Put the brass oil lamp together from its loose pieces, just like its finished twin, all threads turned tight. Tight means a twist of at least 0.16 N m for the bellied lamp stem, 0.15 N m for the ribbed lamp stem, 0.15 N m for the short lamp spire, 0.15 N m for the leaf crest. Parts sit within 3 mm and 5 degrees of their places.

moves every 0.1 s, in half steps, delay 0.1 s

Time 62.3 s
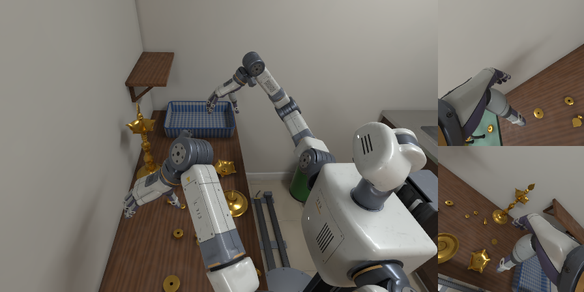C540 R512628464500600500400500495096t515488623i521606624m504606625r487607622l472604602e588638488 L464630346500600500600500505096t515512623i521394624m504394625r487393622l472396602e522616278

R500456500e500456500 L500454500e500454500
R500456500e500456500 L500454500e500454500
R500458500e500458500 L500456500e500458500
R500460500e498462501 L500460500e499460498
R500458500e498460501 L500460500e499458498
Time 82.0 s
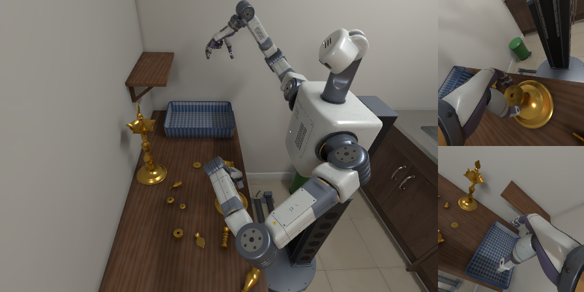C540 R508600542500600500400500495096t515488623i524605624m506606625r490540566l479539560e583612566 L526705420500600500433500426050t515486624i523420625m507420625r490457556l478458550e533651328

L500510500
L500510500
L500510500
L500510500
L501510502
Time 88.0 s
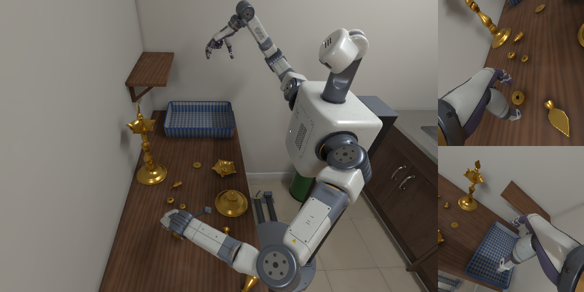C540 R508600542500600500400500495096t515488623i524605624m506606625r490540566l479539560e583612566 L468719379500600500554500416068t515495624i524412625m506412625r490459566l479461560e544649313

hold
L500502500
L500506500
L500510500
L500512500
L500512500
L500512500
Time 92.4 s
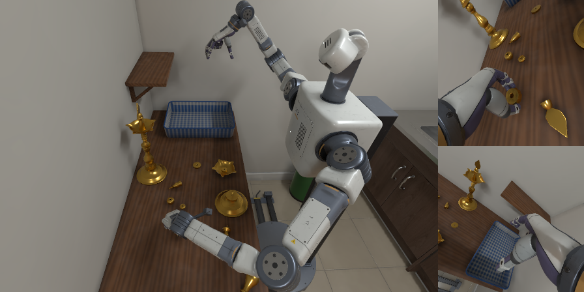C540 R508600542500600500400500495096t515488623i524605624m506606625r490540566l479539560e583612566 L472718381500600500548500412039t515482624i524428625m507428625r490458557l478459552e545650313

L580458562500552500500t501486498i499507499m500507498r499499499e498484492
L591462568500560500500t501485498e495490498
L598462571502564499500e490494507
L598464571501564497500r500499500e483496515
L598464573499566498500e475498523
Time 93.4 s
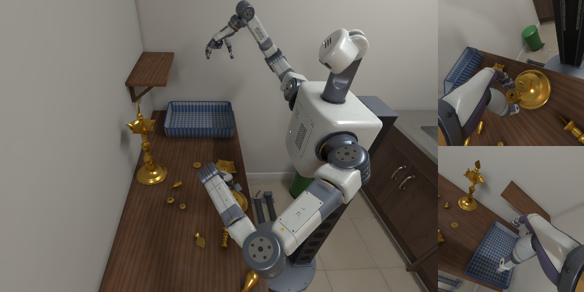C540 R508600542500600500400500495096t515488623i524605624m506606625r490540566l479539560e583612566 L520700416499600500444499417038t515481625i524428626m507428625r490457556l478458551e534647323

L545502534499530498500
L523516516502516499500
L506520504t500486497
L502512499
L500504500
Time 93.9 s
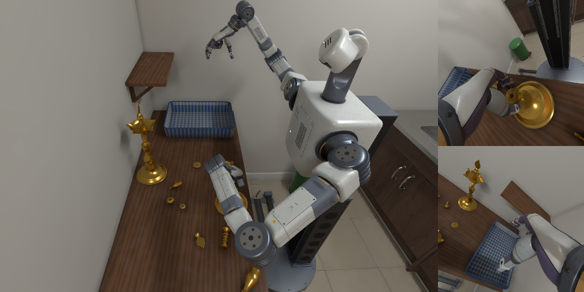C540 R508600542500600500400500495096t515488623i524605624m506606625r490540566l479539560e583612566 L526702421500600500433500426038t515481624i524428626m507428625r490457556l478458551e532649328

hold
hold
hold
hold
hold
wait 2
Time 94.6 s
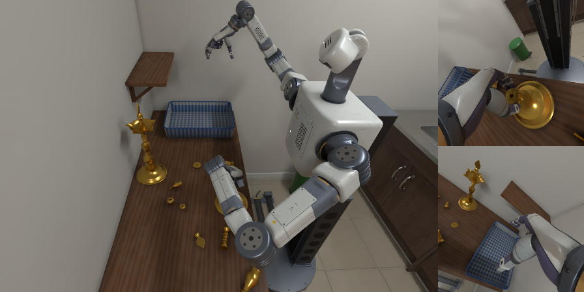C540 R508600542500600500400500495096t515488623i524605624m506606625r490540566l479539560e583612566 L526703421500600500433500426038t515481624i524428626m507428625r490457556l478458551e532650328

L500502500
L500506500
L500508500
L500510500
L500510500
L500510500
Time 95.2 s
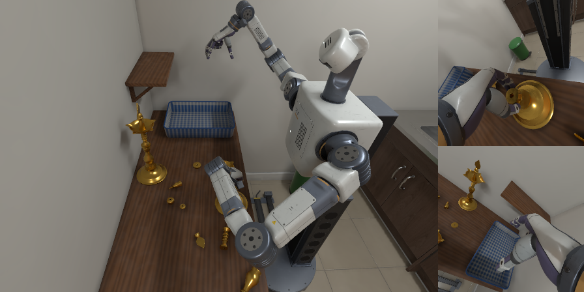C540 R508600542500600500400500495096t515488623i524605624m506606625r490540566l479539560e583612566 L526705421500600500433500426038t515482624i524428626m507428625r490457556l478458551e533651328

L500510500
L500510500
L500510500
L500512500
L500512500
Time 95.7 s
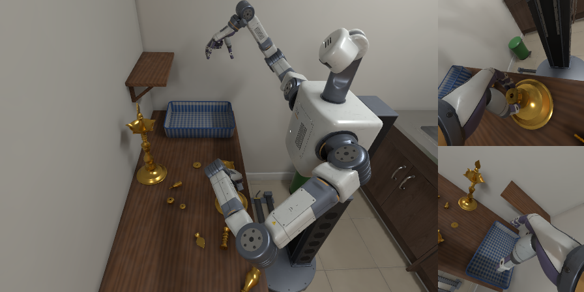C540 R508600542500600500400500495096t515488623i524605624m506606625r490540566l479539560e583612566 L526708421500600500433500426038t515482624i524428626m507428625r490457556l478458551e533652329

L500510500
L500510500
L500510500
L500510500
L500508500
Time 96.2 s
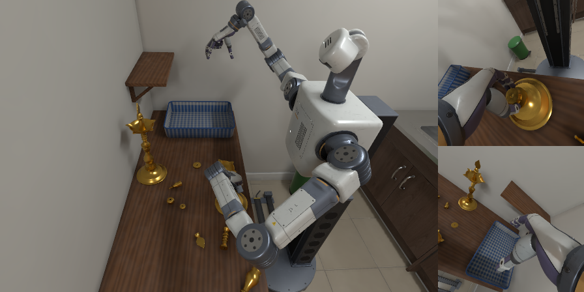C540 R508600542500600500400500495096t515488623i524605624m506606625r490540566l479539560e583612566 L526711421500600500433500426038t515482624i524428626m507428625r490457556l478458551e534653329

L500504500
L500498500
hold
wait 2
Lt499486497i500507498m499507498
hold
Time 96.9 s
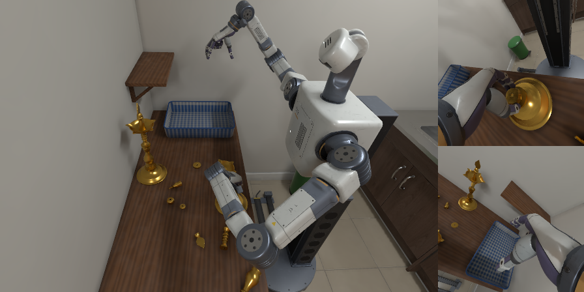C540 R508600542500600500400500495096t515488623i524605624m506606625r490540566l479539560e583612566 L526711421500600500433500426038t515482624i524428626m507428625r490457556l478458551e534654329

L500500500t499491499i500505499m500505499
Lt500498500i499500500m501501500
Lt501501500i499498500m501498500
Lt501503500i499496500m500496500
Lt501506500i500491500m500492500r500501501l500500501
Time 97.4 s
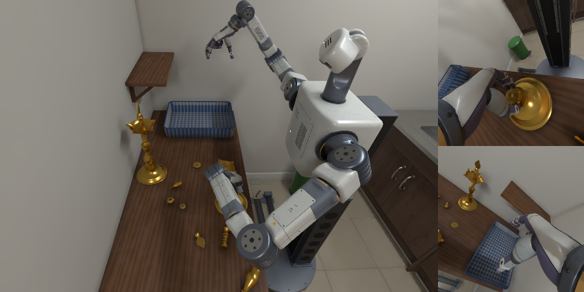C540 R508600542500600500400500495096t515488623i524605624m506606625r490540566l479539560e583612566 L526711421500600500433500426041t515483624i524427625m507427626r490457556l478458551e534654329

Lt500508500i500490500m500492500r500502503l501502503
Lt500504500i500493500r500503505l501503504
Lt500501500i500498500r500502506l500501503
Lt500498500r500500504l500500502
L500498500r500500502l500500502
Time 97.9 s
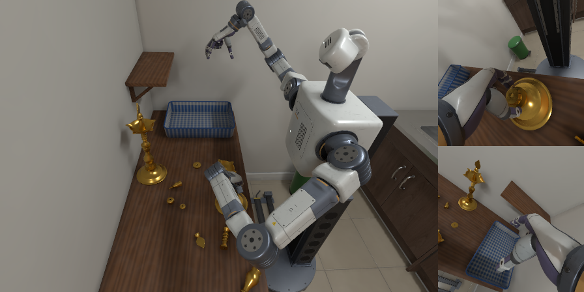C540 R508600542500600500400500495096t515488623i524605624m506606625r490540566l479539560e583612566 L526711421500600500433500426056t515489624i524418625m507418626r490460562l478460555e534654329

L500490500t500499500r500500502
L500474500r500500502l500500502
L498460492500496500500r500500502
L495452471500488500500r500500502l501500502
L492452446499480498500
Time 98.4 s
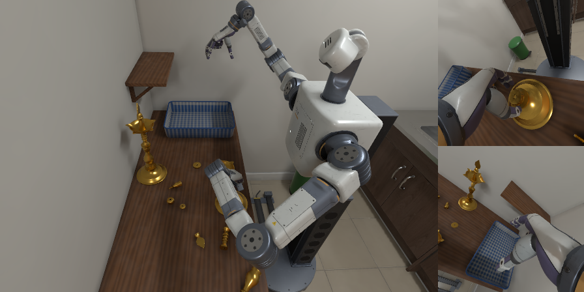C540 R508601542500600500400500495096t515488623i524605624m506606625r490540566l479539560e583612566 L526705420500600500434500425055t515488624i524418625m507418626r490460565l478460558e534650326

L487458416499468498500
L482464396500458500500l500500501
L481468385500454500500e583454399
L481470381500454500500
L481470381500454500500
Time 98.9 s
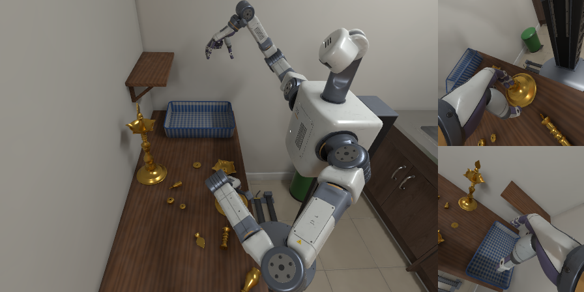C540 R508600542500600500400500495096t515488623i524605624m506606625r490540566l479539560e583612566 L521695395500600500463500407055t515488624i524418625m507418626r490460566l478461559e553640302

L480470381500452500500
L480472383499454498500
L481472381499454498500
L480470381500454500500
L480470383498454501500
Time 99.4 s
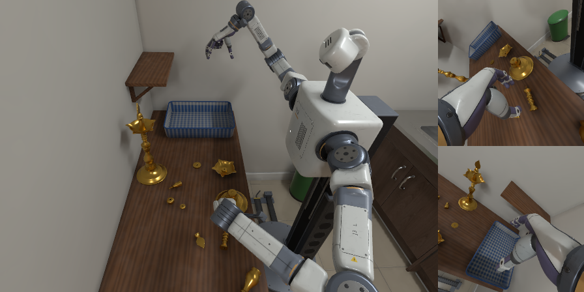C540 R508600542500600500400500495096t515488623i524605624m506606625r490540566l479539560e583612566 L516687364500600501505501400055t515488624i524418625m507418626r490460566l478460559e578627287

L480472388498456501500
L484476401500460500500
L488482428500472500500
L492490455499482498500
L496496482
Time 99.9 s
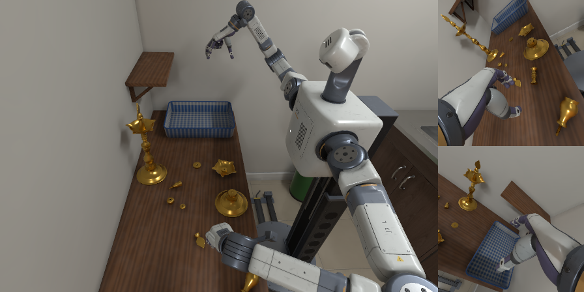C540 R508600542500600500400500495096t515488623i524605624m506606625r490540566l479539560e583612566 L512680339500600500537501407055t515488624i524418625m507418626r490460566l478460559e592618284

hold
hold
L500500500
hold
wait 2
B500498500
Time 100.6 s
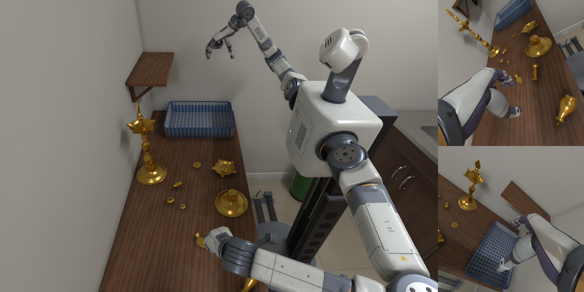C540 R508600542500600500400500495096t515488623i524605624m506606625r490540566l479539560e583612566 L512680338500600500539500408055t515488624i524418625m507418626r490460566l478460559e592618284

B500488499
B500472499
B500458498
B500452498
B500455498
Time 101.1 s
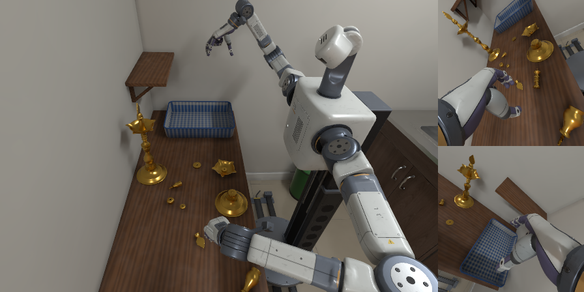C540 R508600554500600500400500495096t515488623i524605624m506606625r490540566l479539560e583612576 L511681350500600500539500408055t515488624i524418625m507418626r490460566l478460559e591618294

B500467498
B500484499
hold
hold
hold
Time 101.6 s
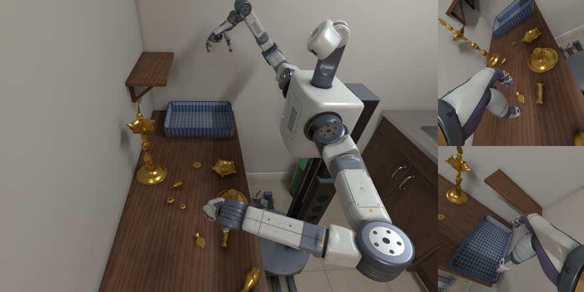C540 R507600566500600500400500495096t515488623i524605624m506606625r490540566l479539560e583612590 L510680362500600500538500408055t515488624i524418625m507418626r490460566l478460559e590618308

hold
hold
hold
hold
hold
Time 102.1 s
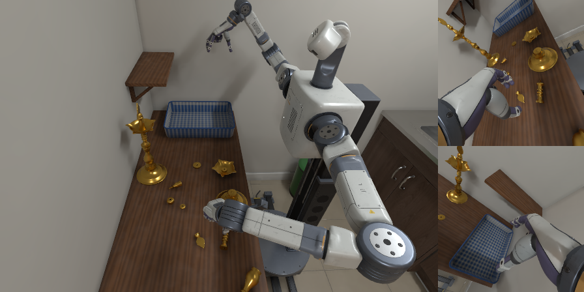C540 R507601567500600500400500495096t515488623i524605624m506606625r490540566l479539560e583612590 L510680363500600500538500408055t515488624i524418625m507418626r490460566l478460559e590618308

hold
hold
L502502499497494495500t500505500i500495500m500495500
L505506491497484488500
L509512482495470476500
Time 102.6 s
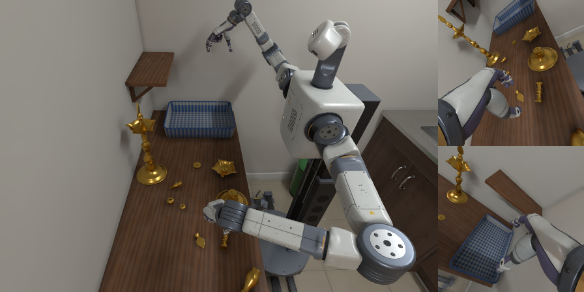C540 R507601567500600500400500495096t515488623i524605624m506606625r490540566l479539560e583612590 L511681362504600499543497410062t515491624i524415625m507414626r490460566l478460559e590618308

L512516474494458468500
L515518471490450460500
L517520470489448459500
L517522470489448459500
L516522468489448459500
